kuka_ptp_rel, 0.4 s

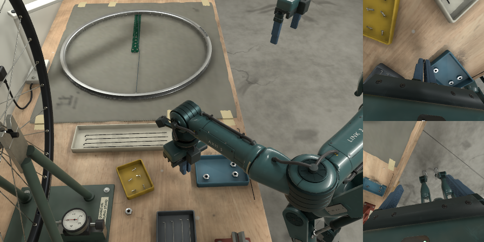R joints 104 3 -82 83 103 -100 82, 411 64 263, 0 0 -100, 0 -100 0, 110. L joints 30 81 -35 87 82 -85 -10, 393 539 50, -1 0 -100, -21 -98 0, 5. Torso joints 439. Camera 52 930 796, 46 -51 -73, -74 -68 0

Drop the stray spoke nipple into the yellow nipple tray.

R: PTP_REL {A1 0.01, A2 0.03, A3 0.01, A4 0.06, A5 0.01, A6 0.00, A7 0.03}
L: PTP_REL {A1 9.90, A2 -7.21, A3 2.09, A4 -15.86, A5 -5.83, A6 -5.09, A7 -11.77}
L: GRIP(0.0)
